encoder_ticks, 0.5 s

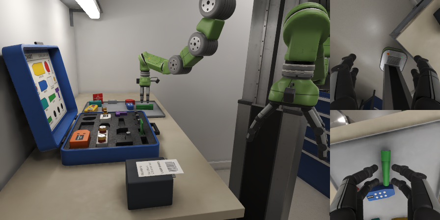R joints 93 22 21 56 137 123 -5, 53 -709 914, 0 0 -100, 64 77 0, 30, tips 19 -23 147, 18 23 147, -18 23 147, -18 -23 147. L joints 6 -45 78 84 71 -161 166, 369 229 1026, 0 0 -100, 19 -98 0, 126, tips 18 74 147, 18 -74 147, -18 -74 147, -18 74 147. Torso joints 823. Base. Camera 907 395 1225, -66 -71 -26, -74 68 3
3106,2297,2289,2684,3612,3444,1985,30,19,-23,147,18,23,147,-18,23,147,-18,-23,147,2121,1534,2938,3007,2860,217,3937,126,18,74,147,18,-74,147,-18,-74,147,-18,74,147,823,0,0,2048

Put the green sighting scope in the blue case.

3104,2296,2290,2686,3611,3446,1986,30,19,-23,147,18,23,147,-18,22,147,-18,-22,147,2121,1534,2938,3007,2860,217,3937,126,18,74,147,18,-74,147,-18,-74,147,-18,74,147,823,0,0,2048
